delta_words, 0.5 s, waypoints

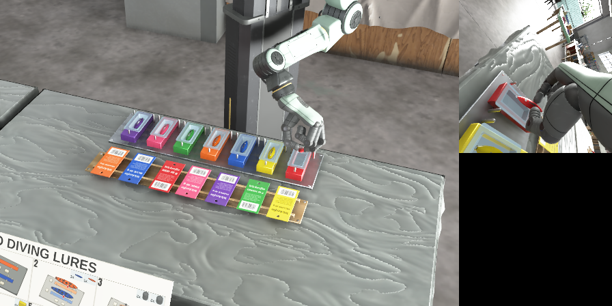R 224 1049 1336, -10 91 -40, 93 -5 -36, 3, tips 22 39 129, 24 69 131, 8 53 77, -14 51 69. Base. Camera 1113, 1 62 78, 100 -2 0

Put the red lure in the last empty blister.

R left 1 down 27 away 2 tipaway 1 close 3t500505498i500495498m500500500r500500500 B500500500
